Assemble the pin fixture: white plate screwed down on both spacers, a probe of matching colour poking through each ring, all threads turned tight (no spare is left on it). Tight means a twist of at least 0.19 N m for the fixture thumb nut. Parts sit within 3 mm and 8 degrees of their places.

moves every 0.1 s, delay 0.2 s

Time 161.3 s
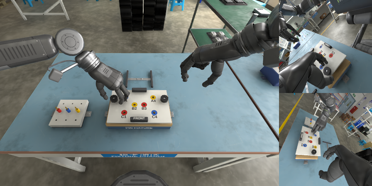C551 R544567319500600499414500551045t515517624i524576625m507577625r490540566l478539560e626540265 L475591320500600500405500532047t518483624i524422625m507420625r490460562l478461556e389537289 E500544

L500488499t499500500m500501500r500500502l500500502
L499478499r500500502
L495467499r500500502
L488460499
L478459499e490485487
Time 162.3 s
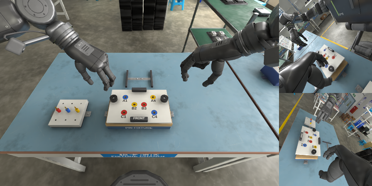C551 R544567319500600499414500551045t515517624i524576625m507577625r490540566l478539560e626540265 L460569320501600500405500532044t515483624i524424625m507423625r490460566l478461560e381530280 E500544

hold
L497498500
hold
L500499499
hold
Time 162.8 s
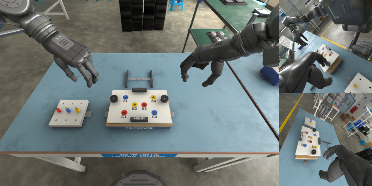C551 R544567319500600499414500551045t515517624i524576625m507577625r490540566l478539560e626540265 L454567320500600500405500532044t515483624i524424625m507423625r490460566l478461560e379530277 E500544

hold
hold
hold
hold
hold
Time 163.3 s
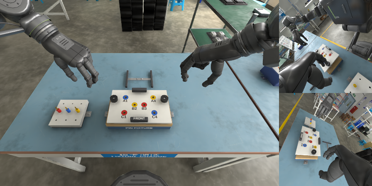C551 R544567319500600499414500551045t515517624i524576625m507577625r490540566l478539560e626540265 L454567320500600500405500532044t515483624i524424625m507423625r490460566l478461560e379530277 E500544

hold
hold
hold
hold
hold
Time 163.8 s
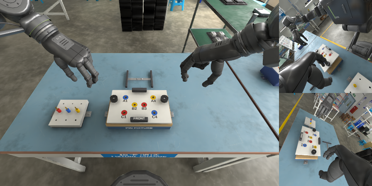C551 R544567319500600499414500551045t515517624i524576625m507577625r490540566l478539560e626540265 L454567320500600500405500532044t515483624i524424625m507423625r490460566l478461560e379530277 E500544

done
